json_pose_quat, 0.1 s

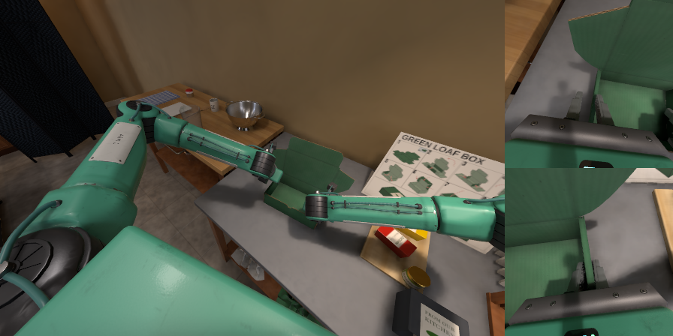R 574 -79 25, 53 -21 -82, -17 -98 14, 18. L 603 160 112, 57 0 -82, -13 -99 -9, 26. Base. Head 24 45. Camera 125 33 649, 65 29 -71, 41 -91 0
{"right": {"position": [0.574, -0.079, 0.025], "rotation": [0.093, 0.952, -0.059, 0.286], "gripper": 0.018}, "left": {"position": [0.603, 0.160, 0.112], "rotation": [0.024, -0.951, 0.078, -0.297], "gripper": 0.026}, "base": [0.000, 0.000, 0.000], "head": [0.420, 0.786]}

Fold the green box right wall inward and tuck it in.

{"right": {"position": [0.577, -0.080, 0.006], "rotation": [0.098, 0.950, -0.057, 0.292], "gripper": 0.015}, "left": {"position": [0.605, 0.160, 0.111], "rotation": [0.024, -0.952, 0.078, -0.296]}}
